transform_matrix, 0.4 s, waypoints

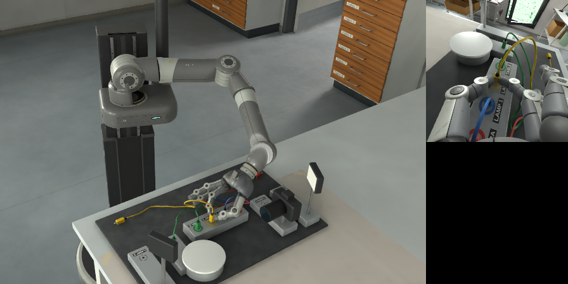R 580 228 80, 44 -74 -51, -81 -57 13, 6, tips 0 -17 175, 30 94 177, 0 12 177, -30 95 176. Base. Camera 1839 -154 1285, -79 23 -57, 25 97 4
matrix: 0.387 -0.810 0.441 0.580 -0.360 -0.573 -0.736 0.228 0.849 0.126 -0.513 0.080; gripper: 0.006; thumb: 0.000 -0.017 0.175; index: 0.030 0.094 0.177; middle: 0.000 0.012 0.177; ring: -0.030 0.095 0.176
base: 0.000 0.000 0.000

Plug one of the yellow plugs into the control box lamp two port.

matrix: 0.391 -0.809 0.438 0.581 -0.361 -0.573 -0.736 0.224 0.847 0.130 -0.516 0.069; gripper: 0.000; thumb: 0.000 0.018 0.155; middle: 0.000 -0.039 0.140; ring: -0.030 0.094 0.176
